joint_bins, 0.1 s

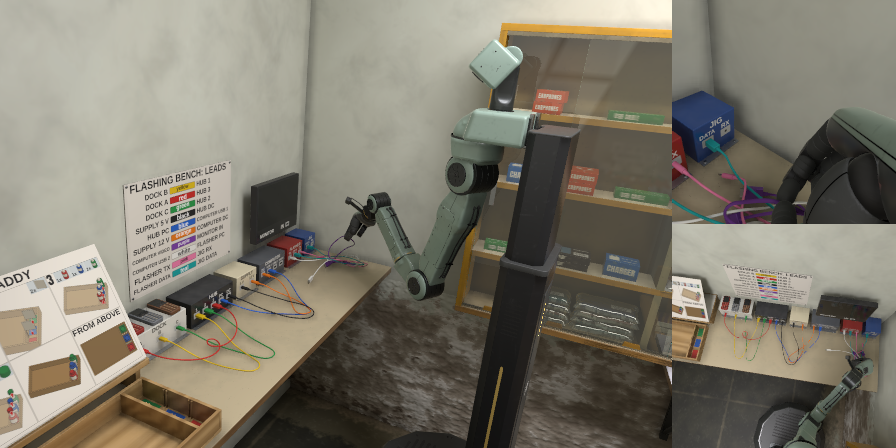R joints 26 11 120 -7 -87 47, 595 -247 145, 41 17 -90, 38 -92 0, 0, tips 22 46 129, 25 62 131, 8 54 75, -14 52 68. Torso joints 604. Base. Camera -286 1391 817, 47 -83 -31, -85 -51 7

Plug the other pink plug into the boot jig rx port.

136 134 132 144 121 119 0 128 128 128 128 128 128 128 128 128 128 128 128 128 128 128 128
